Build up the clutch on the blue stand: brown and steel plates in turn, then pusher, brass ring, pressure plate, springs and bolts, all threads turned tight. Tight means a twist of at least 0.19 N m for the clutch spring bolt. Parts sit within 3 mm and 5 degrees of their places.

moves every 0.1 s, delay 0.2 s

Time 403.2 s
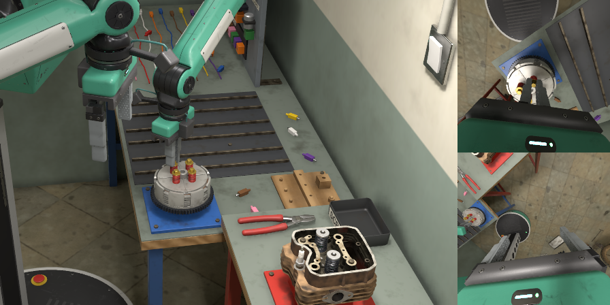C534 R465663493500600500480500402110e385634454 L482757612500600500557499582010e519652680

L499516500499545500500e500503490
L498516500500523500500e500507491
Le500512495
L498515500499502501500
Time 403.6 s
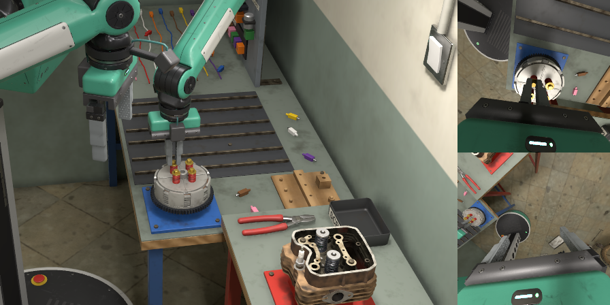C534 R465663493500600500480500402110e385634454 L482757612501600500598499520009e519649678

hold
hold
L498508500500501501515
L498501501
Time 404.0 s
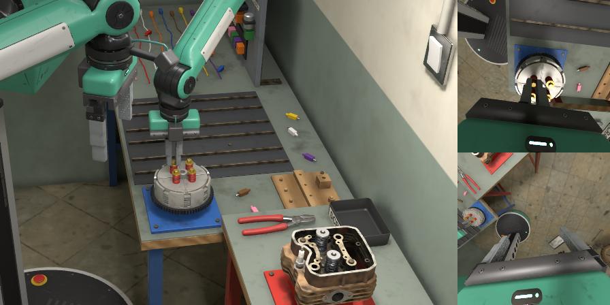C534 R465663493500600500480500402110e385634454 L482757612501600500599499515009e519649677

L498494501
L498482501499501500540
L498468502499500500540
L499458502500500500525
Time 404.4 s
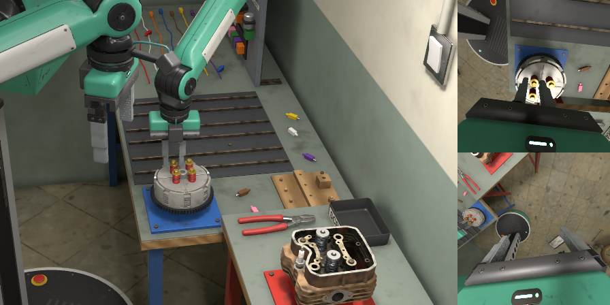C534 R466663493500600500480500402110e385635454 L482757611500600501599500514024e519649677

L500453501
L500455500e495465509
L499465501e495472507
L499479502
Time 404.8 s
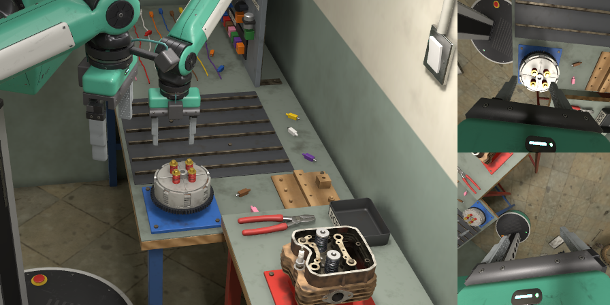C534 R465663493500600500480500402110e385635454 L482741612500600500599500513070e518637681

L499490501
hold
hold
hold
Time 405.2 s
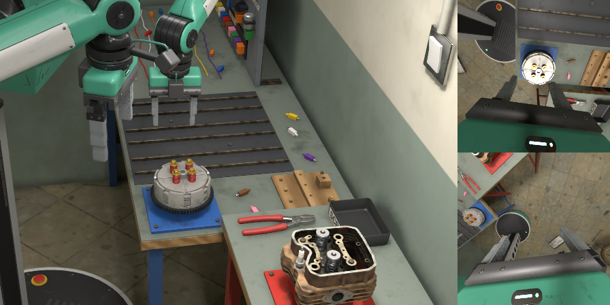C534 R466663493500600500480500402110e385634454 L482730612500600500599500513070e517628684

hold
hold
hold
hold
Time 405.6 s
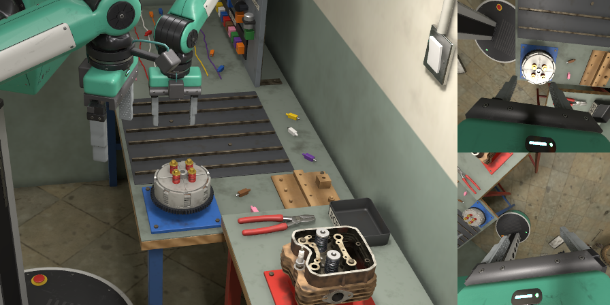C534 R466663493500600500480500402110e385635454 L482730611500600500599500514070e517628684

hold
hold
hold
hold
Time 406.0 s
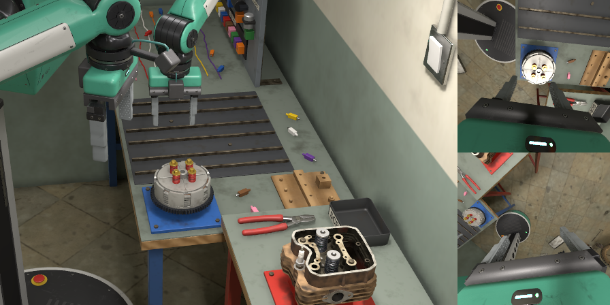C534 R466663493500600500480500402110e385635454 L482730612500600500599500514070e517628684

done
